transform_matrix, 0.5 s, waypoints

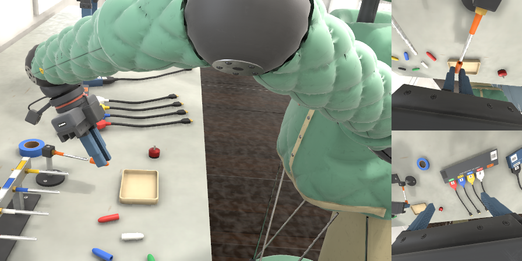R 699 -122 269, 0 0 -100, 0 -100 0, 110. L 643 182 81, -47 16 -87, -33 -95 0, 11. Camera 574 918 532, -14 -88 -45, -99 11 10
right matrix: 1.000 -0.001 -0.002 0.699 -0.001 -1.000 -0.002 -0.122 -0.002 0.002 -1.000 0.269; gripper: 0.110
left matrix: 0.818 -0.327 -0.473 0.643 -0.285 -0.945 0.160 0.182 -0.499 0.004 -0.867 0.081; gripper: 0.011

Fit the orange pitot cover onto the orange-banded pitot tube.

right matrix: 1.000 -0.001 -0.001 0.699 -0.001 -1.000 -0.001 -0.122 -0.001 0.001 -1.000 0.269
left matrix: 0.819 -0.327 -0.472 0.658 -0.285 -0.945 0.161 0.177 -0.499 0.002 -0.867 0.082; gripper: 0.000
